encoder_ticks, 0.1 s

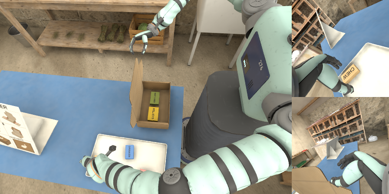R joints 68 78 -82 112 131 4 28, 511 -153 1066, 5 91 -41, 100 -7 -3, 35, tips 12 15 105, 18 63 105, 3 63 106. L joints 80 50 -112 55 109 -20 23, 645 338 871, 0 0 -100, -99 10 0, 60, tips 13 -3 105, 18 -76 106, 3 -75 106. Torso joints 306. Base. Camera 357 384 1616, 13 -47 -87, -99 -14 -7
2823,2940,1114,3323,3544,2089,2367,35,12,15,105,18,63,105,3,63,106,2956,2617,768,2675,3287,1822,2313,60,13,-3,105,18,-76,106,3,-75,106,306,0,0,2048

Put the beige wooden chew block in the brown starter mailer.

2844,2950,1101,3332,3551,2091,2369,35,12,16,104,18,63,105,3,64,106,2886,2557,874,2542,3374,1780,2164,54,13,-7,105,18,-72,106,3,-71,106,300,0,0,2048
